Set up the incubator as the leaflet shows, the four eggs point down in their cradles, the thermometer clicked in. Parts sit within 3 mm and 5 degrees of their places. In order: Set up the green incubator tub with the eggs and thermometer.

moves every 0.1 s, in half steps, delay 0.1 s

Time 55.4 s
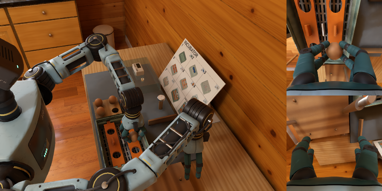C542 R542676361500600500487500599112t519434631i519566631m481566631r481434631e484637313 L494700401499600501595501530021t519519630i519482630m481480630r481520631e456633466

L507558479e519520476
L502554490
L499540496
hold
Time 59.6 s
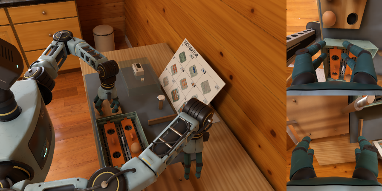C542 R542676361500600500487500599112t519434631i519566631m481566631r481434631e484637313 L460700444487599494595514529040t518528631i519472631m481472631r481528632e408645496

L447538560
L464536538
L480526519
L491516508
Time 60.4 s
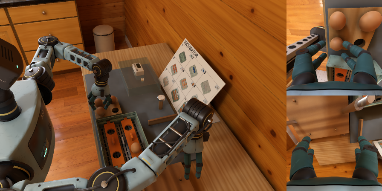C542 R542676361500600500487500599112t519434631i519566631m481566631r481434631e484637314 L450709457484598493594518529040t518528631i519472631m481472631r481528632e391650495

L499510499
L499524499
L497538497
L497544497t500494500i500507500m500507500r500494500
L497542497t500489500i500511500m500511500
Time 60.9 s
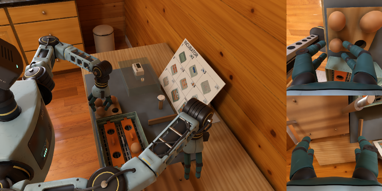C542 R542676361500600500487500599112t519434631i519566631m481566631r481434631e484637313 L450712457483598493594518529040t518528631i519472631m481472631r481528632e391650496

L499534499t500495500i500506500m500506500r500493500
L499520499t501500500i500506500m500506500r500493500
L497510497t500497499i500504498m500505498r500494498
Lt500492497i500510496m500510496r500489496
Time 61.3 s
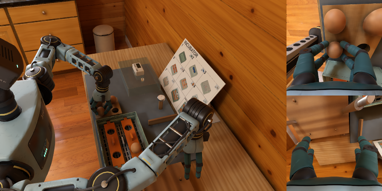C542 R542676361500600500487500599112t519434631i519566631m481566631r481434631e484637313 L450718457483598493594518529026t519522631i519480631m481479632r481522632e392650496

Lt500489496i500514494m500515494r500485494
Li500513496m500514495
hold
L497490497i500512496
L497472497
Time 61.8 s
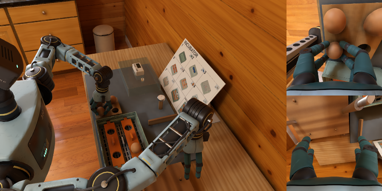C542 R542676361500600500487500599112t519434631i519566631m481566631r481434631e484637313 L450718457484598493594518529021t519519630i519482630m481481631r481521631e392650496

L502444490t499493498i500510496m500511496r500488496
L507416476t499495499i500508497m500509497r500490497
L519406451t499494499i500509497m500510497r500489497
L530410421t500493498i500510497m500512496r500488496
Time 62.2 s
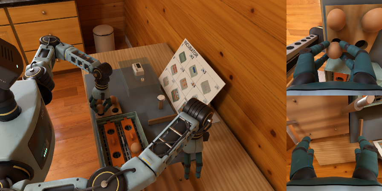C542 R542676361500600500487500599112t519434631i519566631m481566631r481434631e484637313 L450711456484598493594517529022t519519630i519481630m481480631r481521631e392650496

Re499500501 L540426395500502500500t500492497i500512496m500514495r500486495e619452499
L547446376t500491497i500513496e642440488
L550462368t499492498e653434472
L552474364e654434455
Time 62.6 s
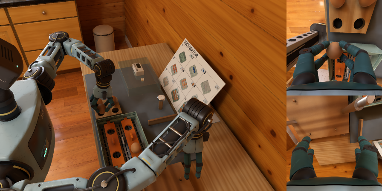C542 R542676361500600500487500599112t519434631i519566631m481566631r481434631e484637313 L456699441484599494594517529021t519519630i519481630m481480631r481521631e408644496

L552484361499500499500m501515495
L552492361
L550500362
L549506366497500497500
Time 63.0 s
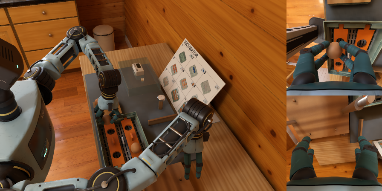C542 R542676361500600500487500599112t519434631i519566631m481566631r481434631e484637313 L465696420484599495594517529021t519519630i519482630m481481631r481521631e433634487

L543512381
L536518399
L528526417
L524534433e549506441
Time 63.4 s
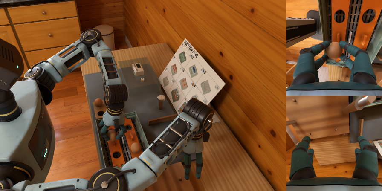C542 R542676361500600500487500599112t519434631i519566631m481566631r481434631e484637313 L472697400484599495594517528021t519519630i519482631m481481631r481521631e451631473

L519544448
L512556463500500497500
L505558479
L502552490
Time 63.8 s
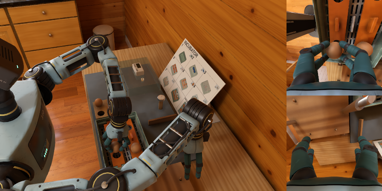C542 R542676361500600500487500599112t519434631i519566631m481566631r481434631e484637313 L476704391484599495595516528021t519519630i519482631m481481631r481521631e458633464

L500538497
L499522499
hold
Lt499493498i501511496m501512496r501487496
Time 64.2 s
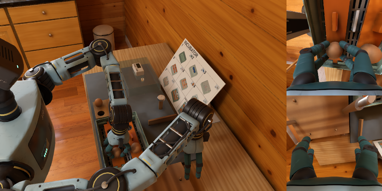C542 R542676361500600500487500599112t519434631i519566631m481566631r481434631e484637313 L476711390485599495595516528021t519519630i519482631m481481631r481521631e459636462

Lt499492497i501512495m501514495r501486495
Li501512496m501514495r501486496
L499500499i501512496m501514495r501486495
Li501512496m501514495r501486495
Li501512496m501514495r501486495
Li501512496m501514495r501486495
L499498499i501512496m501514495r501486495
Li501512496m501514495r501486495
Li501512496m501514495r501486495
Li501512496m501514495r501486495
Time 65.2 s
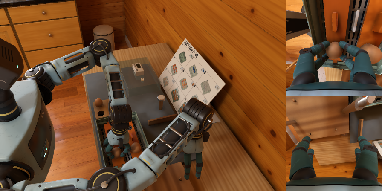C542 R542676361500600500487500599112t519434631i519566631m481566631r481434631e484637313 L476711390485599495595516528021t519519630i519482630m481480631r481520631e459636462

Lt499493498i501512496m501514495r501487496
L499500499t500497499i501506498m501507498r501494498
Lt500501500i500499500m500499500r500501500
Lt500502500i500498500m500498500r500502500
Lt500504500i500496500m500496500r500504500
Lt500507500i500493500m500493500r500506500
Lt500507500i500492500m500493500r500506500
Li500495500m500496500r500503500
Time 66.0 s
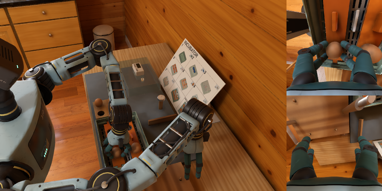C542 R542676361500600500487500599112t519434631i519566631m481566631r481434631e484637313 L477711390485599495595516528031t519524630i519477630m481476631r481525631e459636462

Lt500501500
L497490500
L497476500t500500501i500500501
L496454507
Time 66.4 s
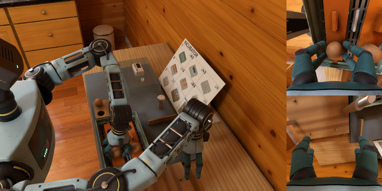C542 R542676361500600500487500599112t519434631i519566631m481566631r481434631e484637313 L477710390485599495595516528039t519528630i519472631m481472631r481528631e459636462

L494434517
L491432542
L485444576
L481464607
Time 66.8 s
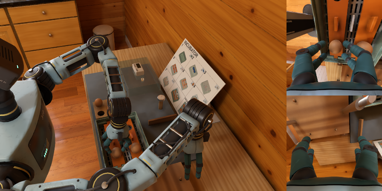C542 R542676361500600500487500599112t519434631i519566631m481566631r481434631e484637313 L476702392486599494595515528040t519528631i519472631m481472631r481528631e457632465

L477486625500500500500
L475498635
L475506638
L475508638503500500500
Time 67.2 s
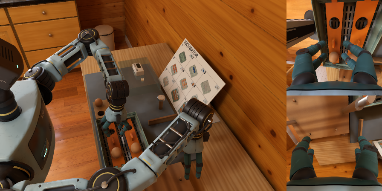C542 R542676361500600500487500599112t519434631i519566631m481566631r481434631e484637313 L473698411486599494595515528040t519528631i519472631m481472631r481528631e443633480

L474510640e383528563
L474510640
L475510638503500500500
L475512638
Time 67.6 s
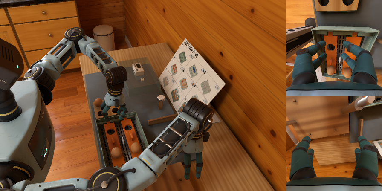C542 R542676361500600500487500599112t519434631i519566631m481566631r481434631e484638313 L470699434487599494595514528040t519528631i519472631m481472631r481528631e424638492

L475514638504500499500
L474516637
L472518635
L475522624503498500500
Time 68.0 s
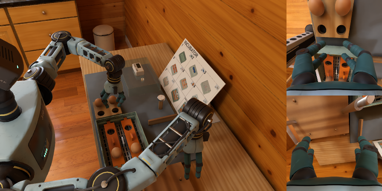C542 R542676361500600500487500599112t519434631i519566631m481566631r481434631e484638314 L467701456488599494595513528040t519528631i519472631m481472631r481528631e406645496

L477526609
L484528582
L489530552503500500500
L492524527
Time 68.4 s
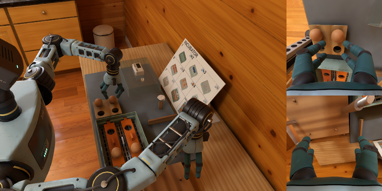C542 R542676361500600500487500599112t519434631i519566631m481566631r481434631e484638314 L463705474488599494595513529040t519528631i519472631m481472631r481528631e396649496

hold
hold
hold
hold
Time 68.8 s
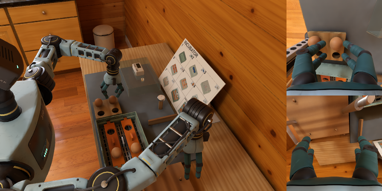C542 R542676361500600500487500599112t519434631i519566631m481566631r481434631e484638314 L463708478488599495595513529040t519528631i519472631m481472631r481528631e394650496

L499512499
L500526500
L501540499
L499546499t500494500i500507500m500506500r500494500
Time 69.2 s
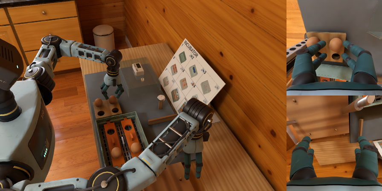C542 R542676361500600500487500599112t519434631i519566631m481566631r481434631e484638314 L463711478488599495595513529040t519528631i519472631m481472631r481528631e394650496

L499542499t500498500i500503500m500502500r500498500
L497532497t500495499i500508498m500507499r500493499
L497520497t500494500i500506500m500505500r500495500
Lt500495500i500505500
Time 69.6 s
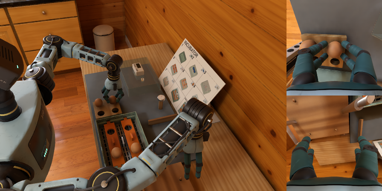C542 R542676361500600500487500599112t519434631i519566631m481566631r481434631e484638314 L463717478488599495595513529029t519524631i519478631m481477631r481523631e396650496

Lt500495500i500501500m500504500r500501500
Lt500498499i500504499r500497499
Lt500495498i500510497m500508497r500490497
L499500499t499491497i500515495m500514496r500485496
L499490499m500514495r500485495
L499472499
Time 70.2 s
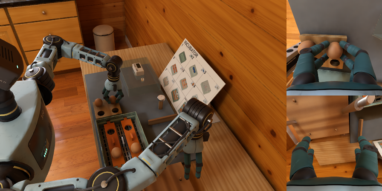C542 R542676361500600500487500599112t519434631i519566631m481566631r481434631e484638314 L463718478488599495595513529022t519519631i519481631m481480631r481521631e396650496

L503446489
L512420472
L525412445
L540422414
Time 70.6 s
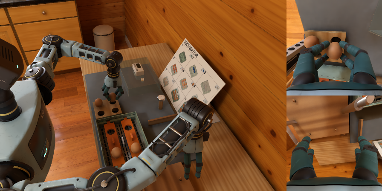C542 R542676361500600500487500599112t519434631i519566631m481566631r481434631e484638314 L464710476488599495595513529021t519519631i519482631m481480630r481521630e395650496

L550440391500500500500e589460497
L557460375e608452491
L560476367499500499500e616450482
L560486364e622454471
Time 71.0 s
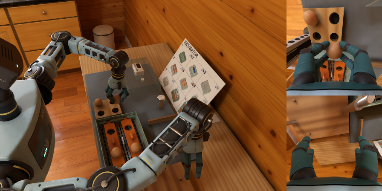C542 R542676361500600500487500599112t519434631i519566631m481566631r481434631e484637313 L472700459488599495595513529021t519519631i519482631m481480630r481521630e408644496

L557496369500500497500e621462461
L553504379e613472455
L546512395e594478456
L538520413497500497500
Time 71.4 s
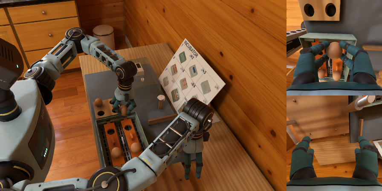C542 R542676361500600500487500599112t519434631i519566631m481566631r481434631e484637313 L482700439489599496595512529021t519519631i519482631m481480630r481521630e427638491

L528532434
L519546454
L509554472
L506550486
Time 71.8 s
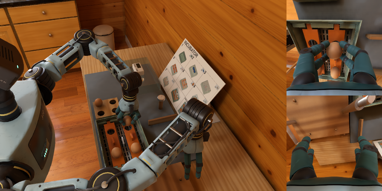C542 R542676361500600500487500599112t519434631i519566631m481566631r481434631e484637313 L486705428489599496595512529021t519519631i519482631m481480630r481521630e438637484

L500538494
L499522499
L499510499
hold
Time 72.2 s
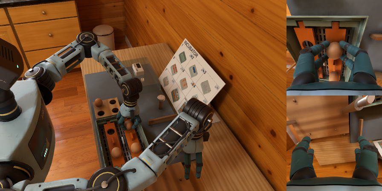C542 R542675361500600500487500599112t519434631i519566631m481566631r481434631e484637313 L487711427490599495595511529021t519519630i519482631m481480630r481520630e440639483

hold
hold
L499500499
hold
hold
L499500499
L499498499
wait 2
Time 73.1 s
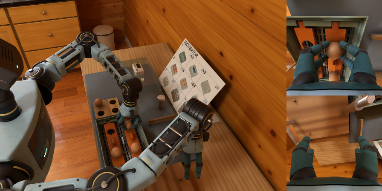C542 R542676361500600500487500599112t519434631i519566631m481566631r481434631e484637313 L487711427490599495595511529021t519519630i519482631m481480630r481520630e440639483

hold
Lt500495499i500510497m500509497r500491498
Lt500499499i500503499m500503499r500497499
Lt500501500i500499500m500499500r500501500
L499500499t500503500i500497500m500497500r500503500
Lt500505500i500494500m500495500r500505500
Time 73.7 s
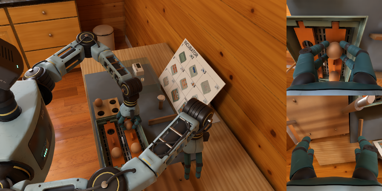C542 R542676361500600500487500599112t519434631i519566631m481566631r481434631e484637313 L487711427490599495595511529024t519521631i519480631m481479630r481522631e440639483

Lt500508500i500491500m500492500r500507500
Li500493500m500494500r500504500
Lt500503500i500496500m500497500
L499496499i500499500
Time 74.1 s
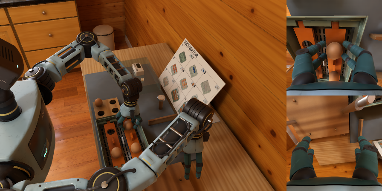C542 R542676361500600500487500599112t519434631i519566631m481566631r481434631e484637313 L487711427490599495595511529040t519528631i519472631m481472631r481528631e440639483

L499484499
L497466500
L493438504
L483420514
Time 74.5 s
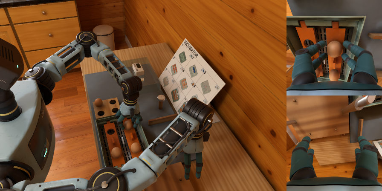C542 R542676361500600500487500599112t519434631i519566631m481566631r481434631e484637313 L487708427490599495595511529040t519528631i519472631m481472631r481528631e440638484

L464422532
L444438554501500501500
L425468575
L414492589
